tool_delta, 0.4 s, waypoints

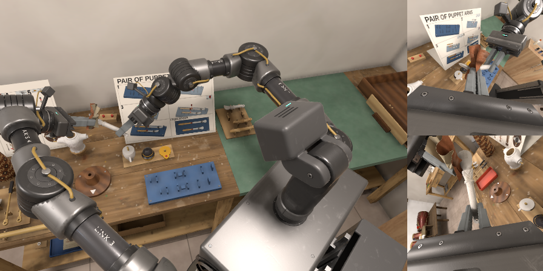R -241 744 569, -73 57 -38, 0 55 84, 14. L -329 696 569, 67 57 48, 68 -21 -70, 2. Base. Camera 1047, 4 80 60, 100 -5 0

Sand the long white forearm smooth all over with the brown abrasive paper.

R489507503493496491486 L494515488512484491498 B500500500
